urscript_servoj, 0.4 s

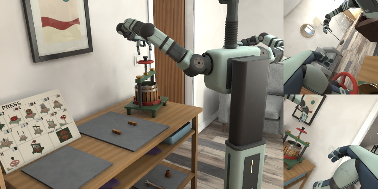R joints 146 92 54 105 40 -51 -82, 427 -296 353, 6 66 -74, 59 58 56, 60, tips 13 3 105, 20 76 105, 5 76 105, -8 34 55. L joints 155 46 21 69 31 -93 -115, 459 332 419, -3 -25 -97, -6 97 -24, 69, tips 13 1 104, 20 -80 106, 5 -80 105, -9 -34 56. Torso joints 821. Base. Camera -1069 942 643, 89 -34 -30, -37 -93 -5
servoj([2.5441, 1.6093, 0.9477, 1.8281, 0.6927, -0.8962, -1.4330]) # right
rq_move(64) # right
set_thumb([0.013, 0.003, 0.105]) # right
set_index([0.020, 0.076, 0.105]) # right
set_middle([0.005, 0.076, 0.105]) # right
set_ring([-0.008, 0.034, 0.055]) # right
servoj([2.6983, 0.7981, 0.3706, 1.1992, 0.5474, -1.6296, -2.0115]) # left
rq_move(37) # left
set_thumb([0.013, 0.001, 0.104]) # left
set_index([0.020, -0.080, 0.106]) # left
set_middle([0.005, -0.080, 0.105]) # left
set_ring([-0.009, -0.034, 0.056]) # left
set_torso([0.821])
set_base([0.000, 0.000, 0.0000])

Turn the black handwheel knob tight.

servoj([2.5433, 1.6067, 0.9468, 1.8263, 0.6906, -0.8963, -1.4318]) # right
rq_move(63) # right
servoj([2.9338, 1.0443, 0.4125, 1.3691, 0.8145, -1.4530, -1.9164]) # left
rq_move(35) # left
set_thumb([0.013, 0.002, 0.104]) # left
set_base([0.000, 0.000, 0.0001])
